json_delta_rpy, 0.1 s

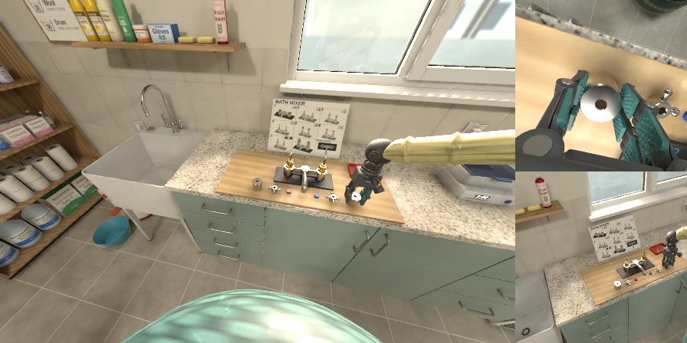R 660 -316 51, -1 -1 -100, 6 100 -1, 43. Base. Camera 133 12 612, 74 12 -66, 16 -99 0

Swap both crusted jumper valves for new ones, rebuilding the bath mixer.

{"arm": {"position": {"x": 0.0, "y": 0.4, "z": 3.8}, "grip": 0.30}}
